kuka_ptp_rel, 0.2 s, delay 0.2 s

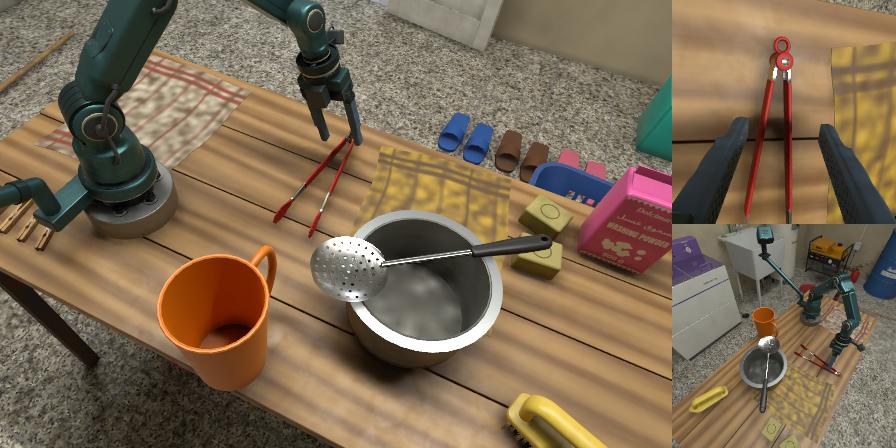R joints -58 35 95 -17 38 160, 265 275 59, 27 11 -96, 96 0 28, 58. Camera 492 -322 639, -20 56 -80, 90 42 7

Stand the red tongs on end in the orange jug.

PTP_REL {A1 0.12, A2 2.13, A3 0.54, A4 -1.33, A5 -2.53, A6 1.40}
GRIP(51.4)
